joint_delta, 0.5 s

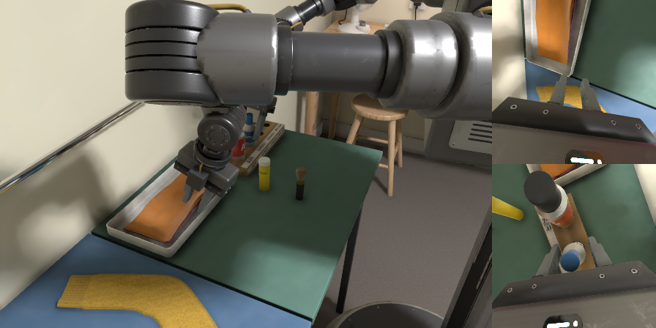R joints 78 38 -107 88 -43 3 64, 567 -206 73, 12 42 -90, 96 -28 0, 53. L joints 98 28 -123 114 -55 -25 75, 530 201 143, 35 -4 -94, -93 10 -35, 26. Torso joints 765. Base. Camera 198 786 685, 29 -77 -56, -94 -34 -1

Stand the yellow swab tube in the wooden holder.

R533514486529494508520501 L501500500501499500501500 B500500500
